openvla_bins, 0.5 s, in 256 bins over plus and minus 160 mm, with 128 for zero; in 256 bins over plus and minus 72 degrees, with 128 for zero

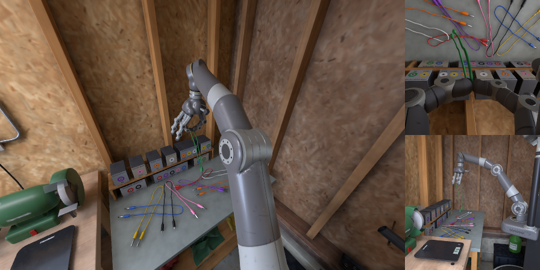R -53 -22 703, -13 86 49, -83 18 -53, 0, tips 0 -12 158, 30 95 176, 0 8 162, -30 95 176. Base. Camera 737, 0 -87 -50

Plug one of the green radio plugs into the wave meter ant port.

136 125 129 128 128 128 0 128 123 131 128 127 129 128 135 134 128 128 129 128 128 128
